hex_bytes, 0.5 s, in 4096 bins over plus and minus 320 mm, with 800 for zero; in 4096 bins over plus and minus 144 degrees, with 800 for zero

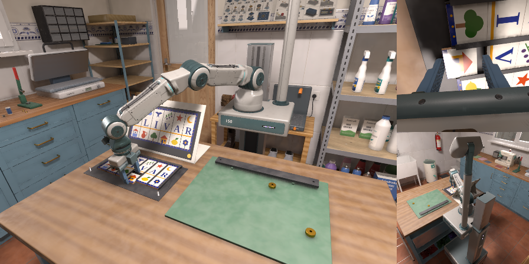R -280 509 692, 7 99 13, 45 -14 88, 57. Base. Camera 531, -1 43 90, 100 3 0

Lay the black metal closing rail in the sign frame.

7FD85080C7FE8018007BC800800800
